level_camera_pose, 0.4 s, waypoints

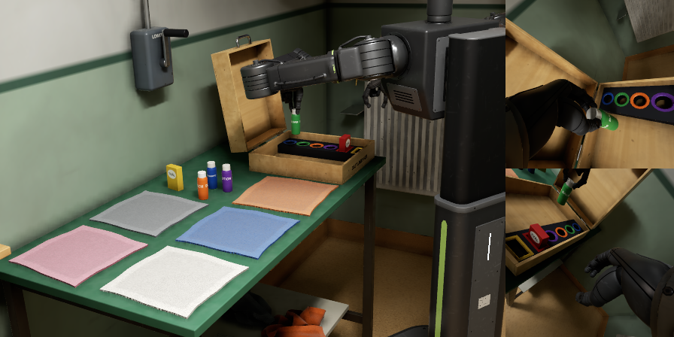R 412 555 2199, 0 100 0, -95 0 32, 37, tips 13 14 105, 20 64 106, 5 65 106, -9 34 55, -18 33 50. L 122 533 2083, 0 100 0, 26 0 -96, 17, tips 13 -23 104, 20 -53 106, 5 -53 105, -9 -35 47, -18 -35 43. Base. Camera 1532, -1 33 94, 100 4 0
R603639800500600500405500532037t500500500i500500500m500500500r500500500l500500500 L530633771500600500526500404017t500500500i500500500m500500500r500500500l500500500 B500500500

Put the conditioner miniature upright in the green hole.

R612638808500600500403500526038i501500500r500500499l500500499 L537637788500600500519500402003t502485495i499509497m500507497r501501501l501501501
